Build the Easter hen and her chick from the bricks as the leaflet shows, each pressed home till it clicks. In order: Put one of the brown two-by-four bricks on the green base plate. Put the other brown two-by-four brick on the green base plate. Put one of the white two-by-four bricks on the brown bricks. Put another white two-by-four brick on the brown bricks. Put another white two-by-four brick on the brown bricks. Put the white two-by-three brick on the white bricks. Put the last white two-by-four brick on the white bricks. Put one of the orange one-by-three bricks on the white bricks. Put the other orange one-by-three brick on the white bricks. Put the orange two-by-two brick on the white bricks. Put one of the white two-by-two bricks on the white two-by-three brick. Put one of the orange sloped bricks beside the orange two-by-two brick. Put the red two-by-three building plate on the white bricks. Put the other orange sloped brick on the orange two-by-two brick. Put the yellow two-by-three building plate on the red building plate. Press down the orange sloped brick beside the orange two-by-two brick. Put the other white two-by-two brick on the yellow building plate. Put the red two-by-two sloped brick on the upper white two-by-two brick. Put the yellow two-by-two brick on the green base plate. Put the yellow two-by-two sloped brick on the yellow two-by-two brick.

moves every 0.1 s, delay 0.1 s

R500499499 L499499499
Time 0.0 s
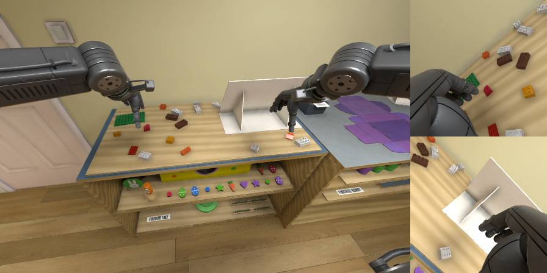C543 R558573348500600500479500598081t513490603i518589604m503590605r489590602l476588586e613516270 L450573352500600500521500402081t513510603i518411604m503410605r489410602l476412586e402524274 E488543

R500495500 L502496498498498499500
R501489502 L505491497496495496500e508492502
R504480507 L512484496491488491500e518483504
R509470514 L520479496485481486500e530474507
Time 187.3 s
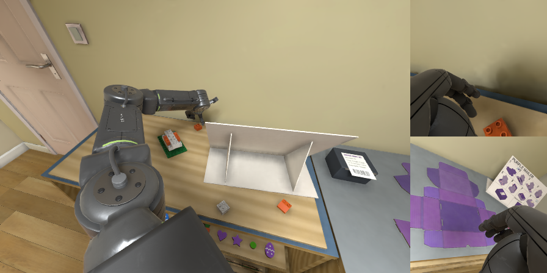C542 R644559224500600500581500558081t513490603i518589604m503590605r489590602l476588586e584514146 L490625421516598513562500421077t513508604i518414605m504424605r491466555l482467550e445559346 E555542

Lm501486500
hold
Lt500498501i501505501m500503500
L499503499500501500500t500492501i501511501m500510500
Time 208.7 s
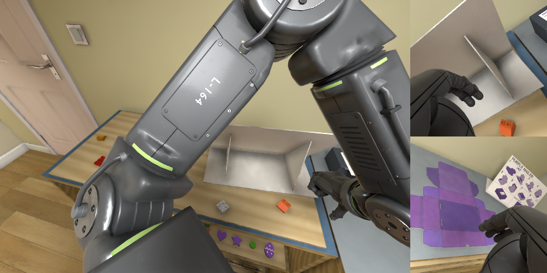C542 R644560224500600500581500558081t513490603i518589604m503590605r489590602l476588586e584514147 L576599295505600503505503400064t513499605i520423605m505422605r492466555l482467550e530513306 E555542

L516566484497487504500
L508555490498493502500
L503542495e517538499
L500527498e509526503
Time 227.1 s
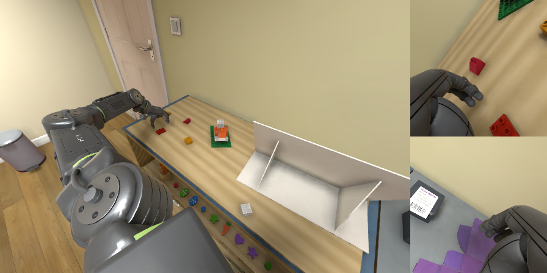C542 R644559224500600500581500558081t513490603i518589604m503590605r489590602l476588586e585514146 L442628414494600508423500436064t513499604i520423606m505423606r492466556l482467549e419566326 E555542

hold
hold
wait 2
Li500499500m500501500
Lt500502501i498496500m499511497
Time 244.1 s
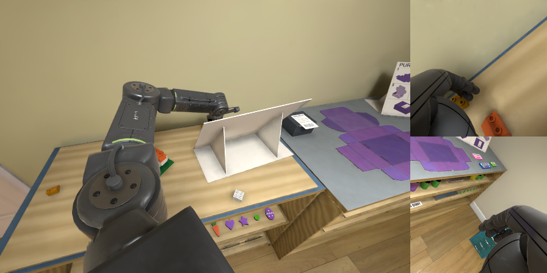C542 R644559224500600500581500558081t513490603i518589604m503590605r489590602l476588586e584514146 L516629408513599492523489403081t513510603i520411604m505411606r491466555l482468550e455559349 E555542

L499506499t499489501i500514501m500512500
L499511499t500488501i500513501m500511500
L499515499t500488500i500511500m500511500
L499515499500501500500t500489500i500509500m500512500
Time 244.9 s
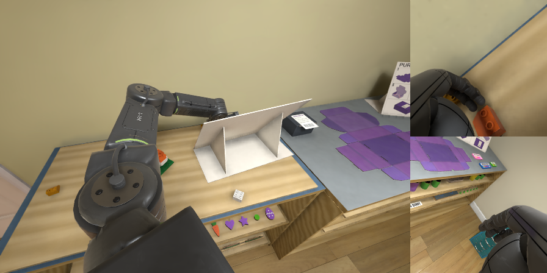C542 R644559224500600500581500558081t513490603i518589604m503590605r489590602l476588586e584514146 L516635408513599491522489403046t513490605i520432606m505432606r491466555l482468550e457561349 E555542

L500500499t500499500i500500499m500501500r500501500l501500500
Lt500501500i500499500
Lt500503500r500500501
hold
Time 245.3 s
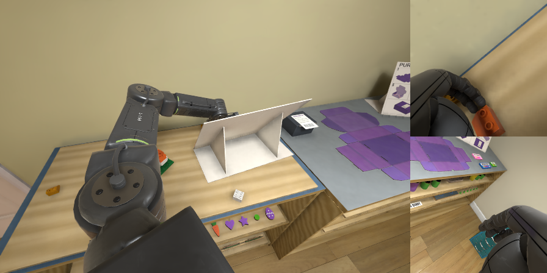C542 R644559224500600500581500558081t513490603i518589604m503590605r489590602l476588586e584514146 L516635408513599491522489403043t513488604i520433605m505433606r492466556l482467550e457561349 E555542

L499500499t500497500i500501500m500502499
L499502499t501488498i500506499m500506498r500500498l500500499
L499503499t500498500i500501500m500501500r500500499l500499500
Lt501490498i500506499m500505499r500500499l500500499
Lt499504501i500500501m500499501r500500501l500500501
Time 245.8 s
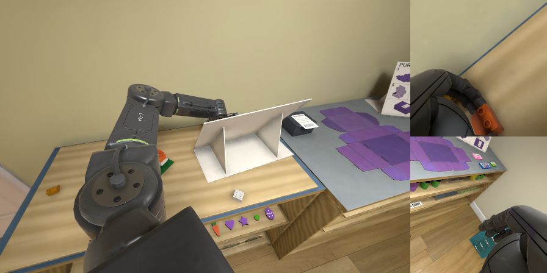C542 R644559224500600500581500558081t513490603i518589604m503590605r489590602l476588586e584514146 L516636408513599491522489403032t513481604i520437605m505437605r492466555l482467550e457561349 E555542

hold
Lt499506501i500498501
Lt500503500i500499500
Lt500501500
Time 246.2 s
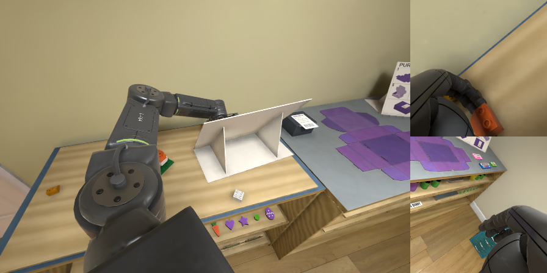C542 R644559224500600500581500558081t513490603i518589604m503590605r489590602l476588586e584514146 L516636408513599491522489403037t512486604i520436606m505436605r492466556l482467551e457561349 E555542

Lt500494500i500507500m500505500
Lt500495500i500506500
Lt500495500i500507500m500505500
Lt500501500i500502500
Lt501489497i499507498m500505498r500500499l500500499
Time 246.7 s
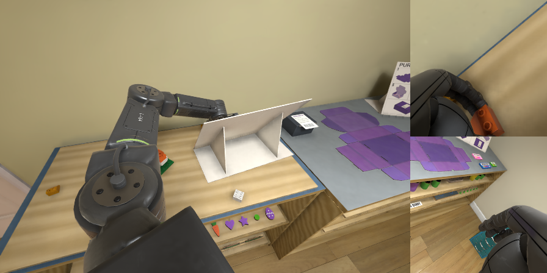C542 R644559224500600500581500558081t513490603i518589604m503590605r489590602l476588586e584514146 L516636408513599491522489403030t512483605i520441606m505440606r492466556l482467551e457561349 E555542

Lt502477493i499512496m500509496r500500497l500500498
Lt503469489i498515495m500513495l501500498
Ll501500498
Li498516495m499513495r500500498l501499498
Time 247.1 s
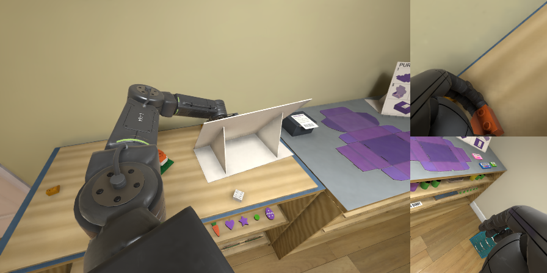C542 R644559224500600500581500558081t513490603i518589604m503590605r489590602l476588586e584514146 L516636408513599491522489403026t512481604i520442605m506442605r492466553l482467549e457561349 E555542

Lr500500498l501500498
Lr500500498l500500498
hold
L500495499r500500498l500500498
L500488499
L496477496500501500500
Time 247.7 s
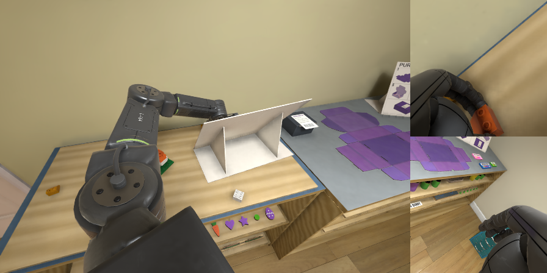C542 R644559224500600500581500558081t513490603i518589604m503590605r489590602l476588586e584514146 L516636408513599491522489403026t512481604i520442605m505442605r492466550l482467545e457561349 E555542

L491464491500503499500t504471490r500499498l500499499
L479455482500508500500
L467452471500513500500
L456454460500518500500
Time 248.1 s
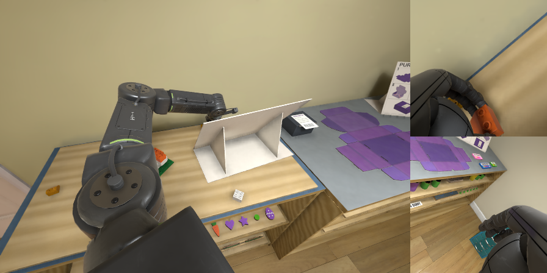C542 R644559224500600500581500558081t513490603i518589604m503590605r489590602l476588586e584514146 L513625405513599491518489402026t512480604i520442605m505442605r492466548l482466544e446558346 E555542

L448460452500521500500r500499499l500499499
L443467448500523500500e426504449
L440474445499525500500e429509441
L439480444499526500500e433510433
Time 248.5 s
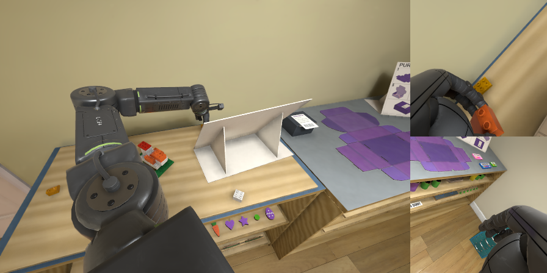C542 R644559224500600500581500558081t513490603i518589604m503590605r489590602l476588586e584514146 L497612391510599489496490401026t512480604i520442605m505442605r492465547l482465543e423557332 E555542

L439485442499526500500e441511427
L438490442499526500500e448507422
L438494442499526500500e456505418
L441500445500525500500e466504419
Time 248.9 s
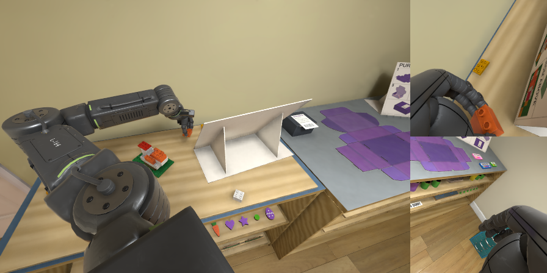C542 R644559224500600500581500558081t513490603i518589604m503590605r489590602l476588586e585514146 L478608373507599487468489406026t512480604i520442605m505442605r492465547l482465543e405560308 E555542

L446505450500523500500e475503424
L457510459500518500500e484502438
L470513471499513500500e492503459
L482512483
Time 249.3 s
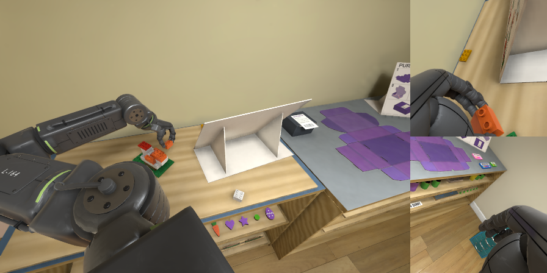C542 R644559224500600500581500558081t513490603i518589604m503590605r489590602l476588586e585514147 L462610358503599486447490416026t512480604i520442605m505442605r492465547l482465543e399562287 E555542

L491509492
hold
hold
hold
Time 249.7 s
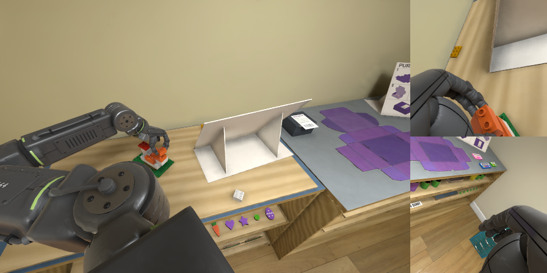C542 R644560224500600500581500558081t513490603i518589604m503590605r489590602l476588586e585514146 L459613355503599485444489418026t512480604i520442605m505442605r492465547l482465543e399562284 E555542

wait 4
L499500500
hold
hold
L500500500
hold
hold
L499500498503497498500
L497500496505495497500
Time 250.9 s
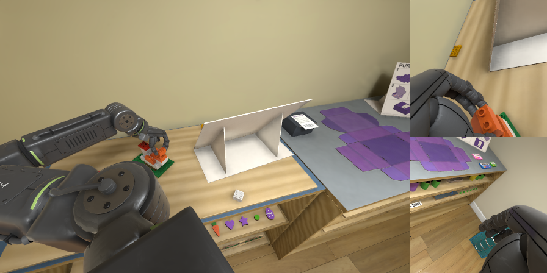C542 R644560224500600500581500558081t513490603i518589604m503590605r489590602l476588586e585514146 L459613356503599485444489418026t512480604i520442605m505442605r492465547l482465543e399562284 E555542

L497502496
L498504497503497499500e499495493
L499505498e499489499
L500505499500499500500e499486502
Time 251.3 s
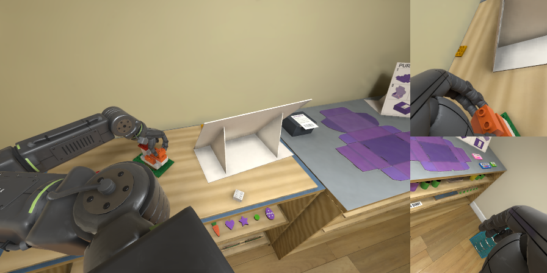C542 R644559224500600500581500558081t513490603i518589604m503590605r489590602l476588586e585514147 L458614355505599490447494415026t512480604i520442605m505442605r492465547l482465543e398562281 E555542

hold
hold
hold
hold
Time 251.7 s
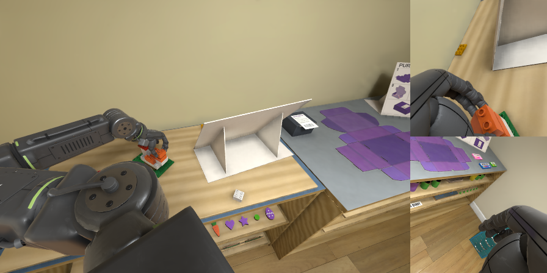C542 R644559224500600500581500558081t513490603i518589604m503590605r489590602l476588586e585514146 L458615355506599490448494415026t512480604i520442605m505442605r492465547l482465543e398560281 E555542

L499501499e500497500
L498501499e499492499
L498502499e500488502
L498504499e500488503
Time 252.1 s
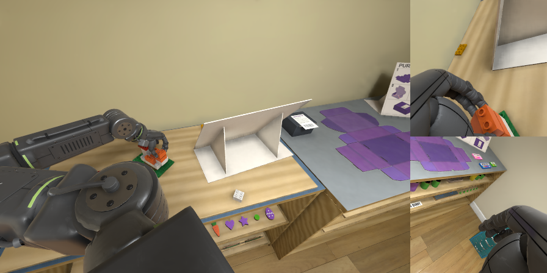C542 R644560224500600500581500558081t513490603i518589604m503590605r489590602l476588586e585514147 L458615354506599490448494415026t512480604i520442605m505442605r492465547l482465543e398558281 E555542

L499506500e500488504
L499508500e501488506
L499510500e501490506
L499511500e501490506
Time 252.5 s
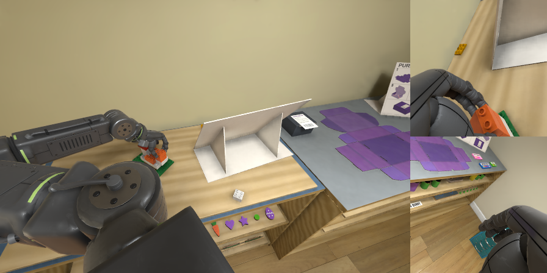C542 R644559224500600500581500558081t513490603i518589604m503590605r489590602l476588586e585514147 L458616355506599490448494415026t513480604i520442605m505442605r492465547l482465543e398553283 E555542

hold
hold
hold
hold
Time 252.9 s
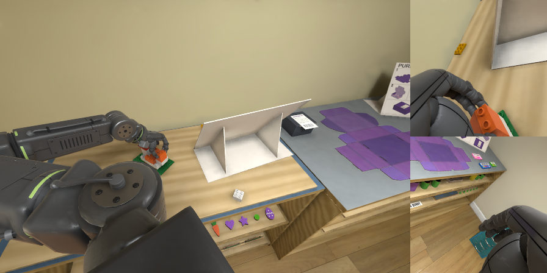C542 R644560224500600500581500558081t513490603i518589604m503590605r489590602l476588586e585514147 L458616355506599490448495415026t513480604i520442605m505442604r492465547l482465543e398552284 E555542

L499506500500500500500t502478493i499512497m500510497r500499500
L500503500500500499500t501492498i500504499m500503499r500499500
L500502500t500501500i500499500m500499500r500501500
L500501500t500501500r500501500
L500499499t500501500i500498500m500498500
L500497499t500501500i500498500m500498500
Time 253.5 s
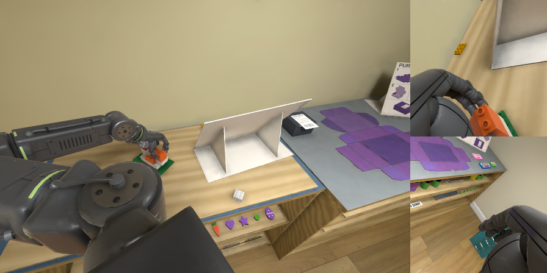C542 R644559224500600500581500558081t513490603i518589604m503590605r489590602l476588586e585514146 L458616355507599490448495415030t512483604i520441605m505440604r492465547l482465543e398551283 E555542

L500491500t500505500i500494500m500494500r500500501l500500501
L501485502501501500500t500510500i500490500m500489501r500502502
L506479509502504501500t500508500m500492501r500501505l500502504
L512475520503508502500r500501503l500501503
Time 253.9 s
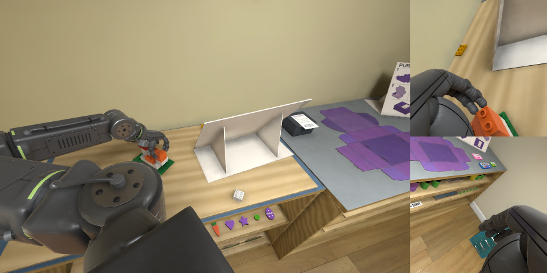C542 R644559224500600500581500558081t513490603i518589604m503590605r489590602l476588586e585514147 L458614355506599490447495415045t512490604i520433605m505432605r492466549l482465544e398550283 E555542

L522478535504513504500m500499500r500500502l501501504e507500541
L530483548505518505500r499499503l501501503e514504559
L537491558506522506500r500500502l500500501e520508569
L540497564508524505500r500500502l500500502e529509574
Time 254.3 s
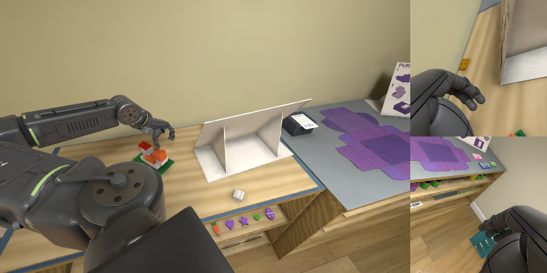C542 R644559224500600500581500558081t513490603i518589604m503590605r489590602l476588586e585514147 L465607366501600494436496424050t512493604i520430605m505430605r492466553l482467549e402550299 E555542

L542504566509525505500r500500502e534510571
L542508566510525505500t500499500e540512569
L542513565510525504500
L541516565510524504500
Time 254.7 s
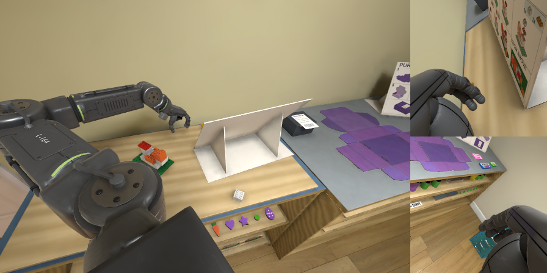C542 R644559224500600500581500558081t513490603i518589604m503590605r489590602l476588586e585514146 L477608387495600502418497443050t512492604i520430605m505430605r492466555l482467550e413554321 E555542

L540521564511524503500
L539525563511524502500
L537532561511523502500
L534536558511522501500
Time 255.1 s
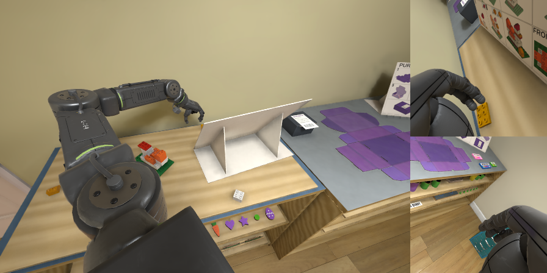C542 R644559224500600500581500558081t513490603i518589604m503590605r489590602l476588586e585514146 L490615408494599513405499467050t512492604i520430605m505430605r492466555l482467550e432557338 E555542

L528540549510518501500
L522541538508514500500
L514536525506509500500
L507529513504505500500
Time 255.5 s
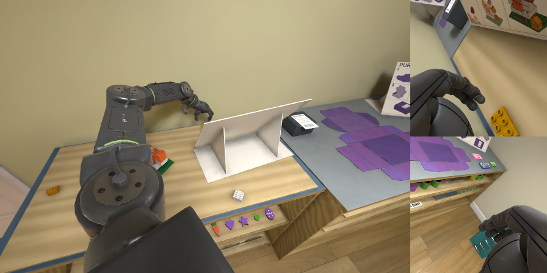C542 R644559224500600500581500558081t513490603i518589604m503590605r489590602l476588586e584514146 L499628423497597523401500487050t512492604i520430605m505430605r492466555l482467550e453563348 E555542

L502518505
L500509501
L499503500
hold
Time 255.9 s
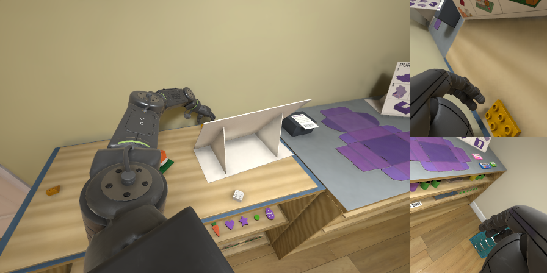C542 R644559224500600500581500558081t513490603i518589604m503590605r489590602l476588586e584514146 L501634426498597525401501490050t512492604i520430605m505430605r492466555l482467550e457566349 E555542

hold
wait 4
L499498498
hold
hold
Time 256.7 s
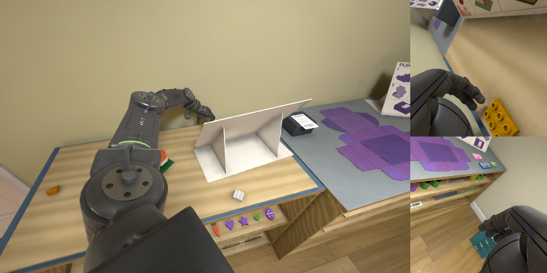C542 R644559224500600500581500558081t513490603i518589604m503590605r489590602l476588586e584514146 L500634426498597525401501490050t512492604i520430605m505430605r492466555l482467550e457566349 E555542

hold
hold
Lt500502501i499497501m500504499
L500499499t500508501i496490501m499516491
Lt500514500i495485499m499531474
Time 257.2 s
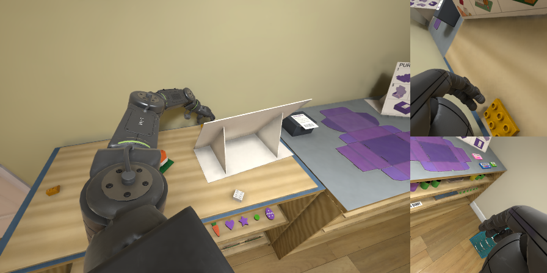C542 R644559224500600500581500558081t513490603i518589604m503590605r489590602l476588586e584514146 L500634426498597525401501490051t512493605i520427606m505432604r492466555l482467550e457566349 E555542

Lt501515499i495486498m500527466
Lt501511498i496491498m501515469
Lt500505499
hold
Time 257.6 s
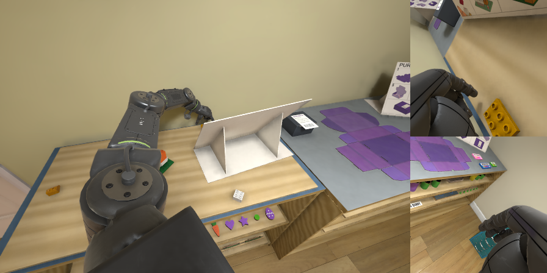C542 R644559224500600500581500558081t513490603i518589604m503590605r489590602l476588586e584514146 L500634426498597525401501490060t513510604i514411604m505463567r492466555l482467550e457566349 E555542

Lm500500498
Lt500498501i500503501m500500499
L500501498t500493501i499508500
L500503498t500490498i499512494
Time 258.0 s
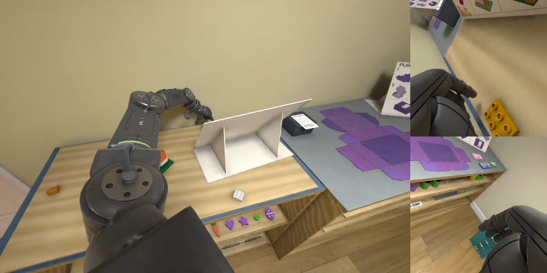C542 R644559224500600500581500558081t513490603i518589604m503590605r489590602l476588586e584514146 L500634426498597525401501490056t513508604i513416605m505463563r492466555l482467550e457566349 E555542

L500506498t500489494i500512489
L499508498i500503494
L499510498i500502494
L499511498i500501497e504511499
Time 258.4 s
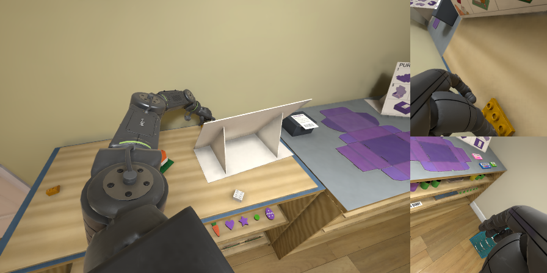C542 R644559224500600500581500558081t513490603i518589604m503590605r489590602l476588586e584514146 L500637425498597525401500490034t513492606i513427596m505464563r492466555l482467550e457567349 E555542

L500510499t499503490e505512499
L500509499t499502492
L500508499t499498496i500502500
L500506499t500494500i500507499m500500498r500500499l500500499
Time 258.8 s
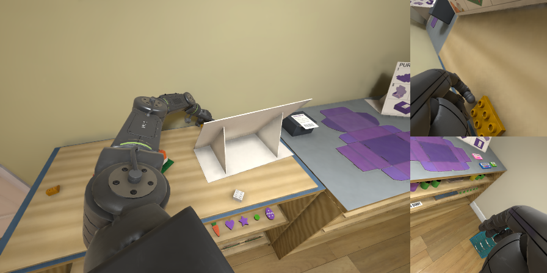C542 R644559224500600500581500558081t513490603i518589604m503590605r489590602l476588586e584514146 L500639425498597525401500489037t512495596i513429594m505464563r492466555l482467550e459570349 E555542

L500506499t501489501i501511498m500500497r500500497l500500498
L500506499t501498497i500497500m500500501r500500501l501500500
Lm500500502l500500501
Lt502500497r500500502l500500501
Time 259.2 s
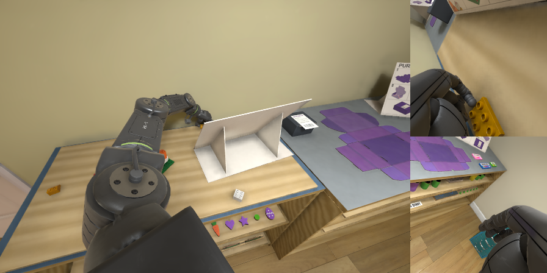C542 R644559224500600500581500558081t513490603i518589604m503590605r489590602l476588586e585514147 L500640426497597525401500489034t511494593i513432593m505464562r492466555l482467550e460571349 E555542

Lt504499499
Lt504499499i499495501
Lt504499500i499494502
hold
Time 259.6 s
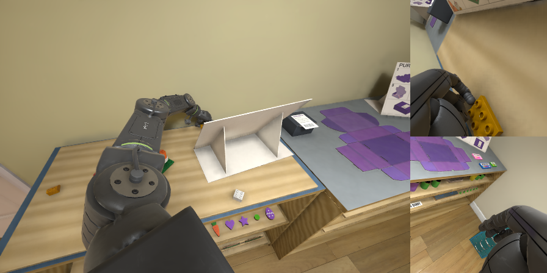C542 R644559224500600500581500558081t513490603i518589604m503590605r489590602l476588586e585514147 L500641426498597525401501490033t513493591i513432592m505463563r492466556l482467550e460571349 E555542

Lt503500501i500493503
Lt501498499i500499499
Lt500494499i500502499
hold
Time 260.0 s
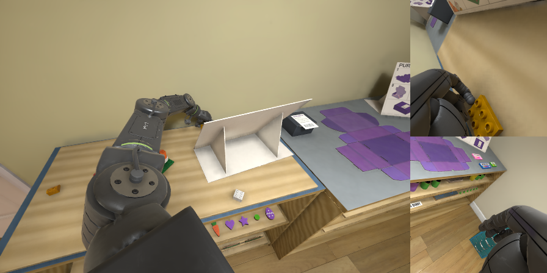C542 R644559224500600500581500558081t513490603i518589604m503590605r489590602l476588586e585514146 L500641426498597525401501489031t514491591i513432592m505463563r492466556l482467550e460571349 E555542

Li501505500
Lt499499500i500503499m500500499
Lt500494500i501508498m500500498r500500498l500500498
Lt501488498i502512496m500500497l501500498
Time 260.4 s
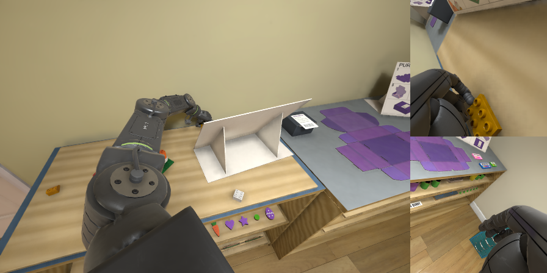C542 R644559224500600500581500558081t513490603i518589604m503590605r489590602l476588586e584514146 L500641426498597525401501489028t513489591i513433591m505463562r492466555l482467549e459571349 E555542

Lt501487498i502513496m500500497r500500497
Lt502485497i502514497m500500497l501500498
L500498499m500500497r500500498
L500494499t502486497r500500498l500500498
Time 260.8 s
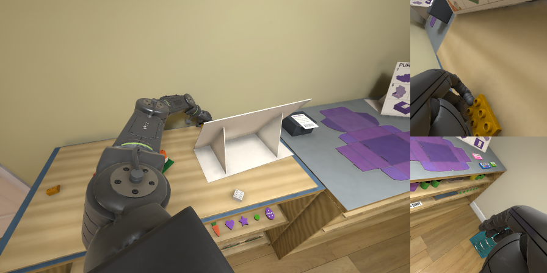C542 R644559224500600500581500558081t513490603i518589604m503590605r489590602l476588586e585514146 L500641426498597525401500490027t513488591i513434591m505463558r492466552l483467547e459571349 E555542

L500490500m500500497r500500498l500500498
L499486499
L498482499i502515495m500500498r500500498l500500498
L497478496500501500500m500500498r500500498
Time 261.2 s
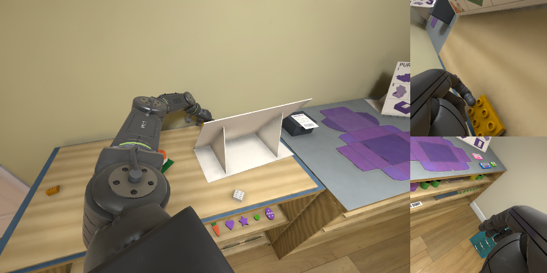C542 R644559224500600500581500558081t513490603i518589604m503590605r489590602l476588586e584514146 L500637425498597525401500490027t515488592i513434592m505463555r492467550l482467545e457569348 E555542

L489474489500504500500
L479469479500507500500
L465467467500511499500m500499499r500499499l500499499
L454466456500515499500
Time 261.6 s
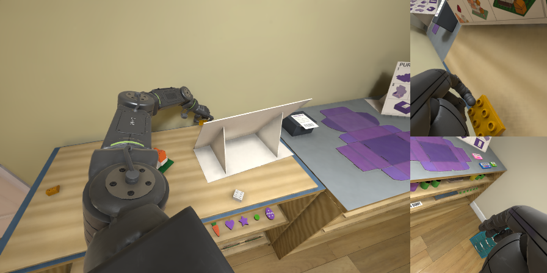C542 R644559224500600500581500558081t513490603i518589604m503590605r489590602l476588586e584514146 L495629420499597525400500496027t515488592i513434592m505463553r492466548l482467544e446562346 E555542

L446468448500518499500
L442470444499519500500
L440474442499520500500t499486496r499499499l500499500
L439477441499520500500
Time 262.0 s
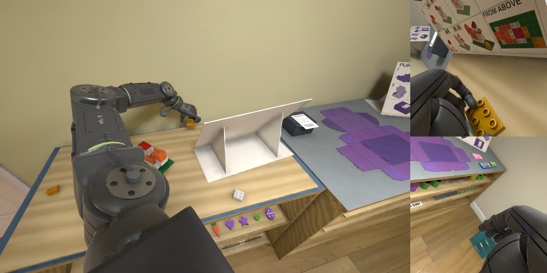C542 R644559224500600500581500558081t513490603i518589604m503590605r489590602l476588586e585514146 L481620407504597526401500512018t515482590i514442590m505462553r492466548l482466543e431555338 E555542

L438480441499521500500t500491498i501507499
L438482440498521500500t501493499i501505500r500499500
L447486448498518499500t500505502i499499504m500501510r500501508l501502507
L465492465t500504503i499500504
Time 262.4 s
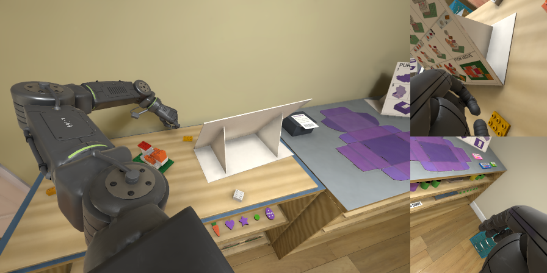C542 R644559224500600500581500558081t513490603i518589604m503590605r489590602l476588586e585514146 L460613386509597524407500536001t514471588i516451589m505463555r491465549l482466545e414546321 E555542

Lt500501502i499501503
L494499494499503500500i500504501
Lt500497500i500505500
Lt500496500i501505500
